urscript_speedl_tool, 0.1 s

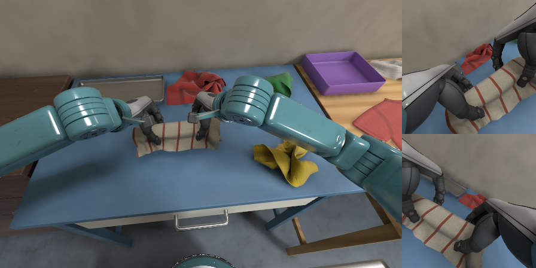R -11 405 323, -31 95 -3, -16 -2 99, 42, tips 16 7 124, 21 64 126, 4 64 126. L -116 406 311, 31 95 3, 5 1 -100, 42, tips 16 -5 124, 21 -63 126, 4 -63 127. Base. Head -6 54. Camera 1261, 0 81 58, 100 0 0

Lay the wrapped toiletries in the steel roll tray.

speedl(in_tool([0.032, 0.073, -0.012, 0.00, 0.00, 0.00]), a=5) # right
rq_move(183) # right
set_thumb([0.000, 0.000, 0.000]) # right
set_index([0.000, 0.000, 0.000]) # right
set_middle([0.000, 0.000, 0.000]) # right
speedl(in_tool([-0.026, -0.067, -0.029, 0.00, 0.00, 0.00]), a=5) # left
rq_move(182) # left
set_thumb([0.000, 0.000, 0.000]) # left
set_index([0.000, 0.000, 0.000]) # left
set_middle([0.000, 0.000, 0.000]) # left
set_base([0.000, 0.000, 0.00])
set_head([0.00, 0.00])
